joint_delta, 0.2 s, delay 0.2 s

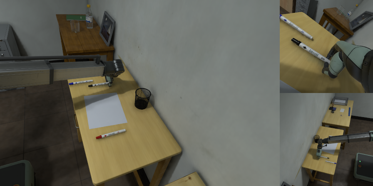R joints -13 79 227 228 38 -73 -86, 852 300 -5, 0 0 -100, 0 100 0, 2, tips 18 33 106, 19 58 107, 6 43 72, -10 40 64. Torso joints 606. Camera 564 -604 731, 40 66 -64, 90 -41 13

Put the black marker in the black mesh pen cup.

R505540479479484555469498t500504498i501494498m500500495r500500495
